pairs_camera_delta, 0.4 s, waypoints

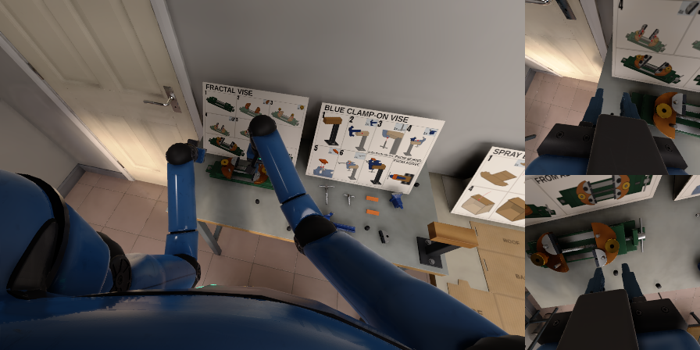R 0 -20 824, 0 49 87, 97 20 -12, 34. L -255 -92 875, -7 -16 98, 97 24 11, 34. Base. Camera 1716, 0 -54 -84

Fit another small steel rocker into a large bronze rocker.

R: position x=+136 y=+53 z=-32 rotation rx=+7.7 ry=+2.4 rz=-1.0 | L: position x=+1 y=+0 z=-1 rotation rx=+0.0 ry=-0.1 rz=+0.0 | base forward=+0 left=+0 turn_left=+0.0
